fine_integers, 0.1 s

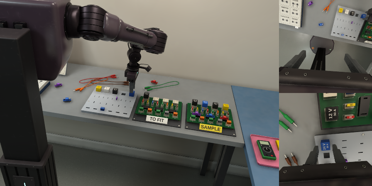R 489 -356 46, 0 0 -100, -99 13 0, 39. L 304 -52 415, 0 0 -100, 0 -100 0, 110. Base. Camera -820 -421 824, 85 1 -52, 5 -100 6
48895,-35621,4602,20748,-23573,-16,3865,30356,-5238,41493,-31389,1,23,11000,0,0,0

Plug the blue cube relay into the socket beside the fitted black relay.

48867,-35554,3431,20746,-23576,-16,3865,30356,-5250,41485,-31398,0,24,11000,1,17,0
